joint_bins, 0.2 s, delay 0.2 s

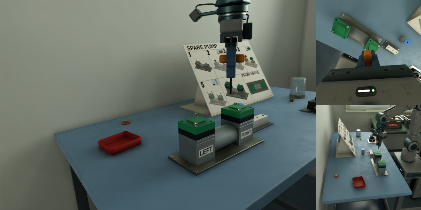R joints -3 -1 14 113 0 69 -21, 412 108 196, -1 -1 -100, 61 -79 0, 15. Torso joints 430. Base. Camera 44 563 275, 82 -51 -26, -55 -83 -6

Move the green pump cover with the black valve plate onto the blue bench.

140 132 116 128 128 124 141 0 128 128 128 128
